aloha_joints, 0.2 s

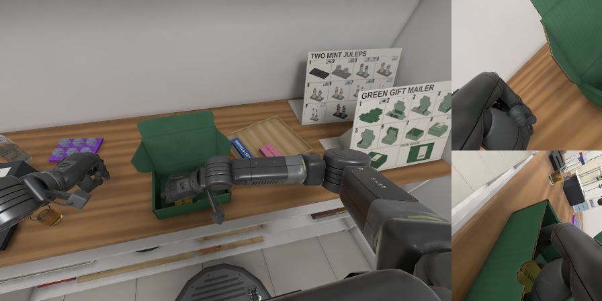R joints 58 26 -85 110 44 -47 -12, 386 65 820, 37 7 -93, -5 100 5, 55, tips 14 8 124, 24 78 125, 6 78 126, -10 43 56, -22 42 51. L joints 45 78 -57 135 34 -50 56, 421 252 940, 25 -7 -97, -93 25 -26, 0, tips 21 -44 80, 18 -48 124, 6 -44 74, -10 -40 66, -22 -39 60. Torso joints 298. Base. Head -12 48. Camera 86 -14 1384, 63 -14 -77, -21 -98 1
[0.788, 1.355, -0.990, 2.351, 0.586, -0.880, 0.971, 0.00, 0.021, -0.044, 0.080, 0.018, -0.048, 0.124, 0.006, -0.044, 0.074, -0.010, -0.040, 0.066, -0.022, -0.039, 0.060, 1.015, 0.461, -1.484, 1.916, 0.770, -0.817, -0.213, 0.57, 0.014, 0.008, 0.124, 0.024, 0.078, 0.125, 0.006, 0.078, 0.126, -0.010, 0.043, 0.056, -0.022, 0.042, 0.051, 0.298, 0.000, 0.000, 0.000, -0.207, 0.839]

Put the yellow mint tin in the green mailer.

[0.788, 1.355, -0.990, 2.351, 0.586, -0.880, 0.972, 0.00, 0.021, -0.044, 0.080, 0.017, -0.048, 0.124, 0.006, -0.044, 0.074, -0.010, -0.040, 0.066, -0.022, -0.038, 0.061, 1.015, 0.461, -1.484, 1.917, 0.769, -0.817, -0.212, 0.65, 0.014, 0.004, 0.124, 0.024, 0.083, 0.125, 0.006, 0.084, 0.126, -0.010, 0.042, 0.057, -0.021, 0.041, 0.051, 0.298, 0.000, 0.000, 0.000, -0.207, 0.839]
